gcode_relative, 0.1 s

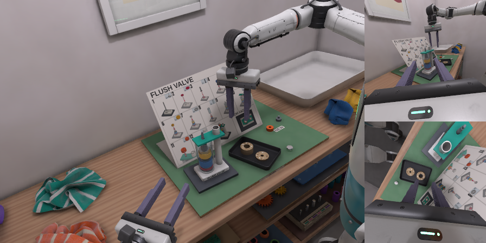R 475 -177 180, 0 1 -100, 100 3 0, 44. L 503 191 176, 15 -99 0, -99 -15 0, 60. Base. Camera 162 523 682, 53 -65 -55, -83 -54 -15

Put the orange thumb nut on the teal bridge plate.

T1 G91 G1 X-5.7 Y-16.1 Z-9.5 A0.1 B-0.2 C4.0 S43.7
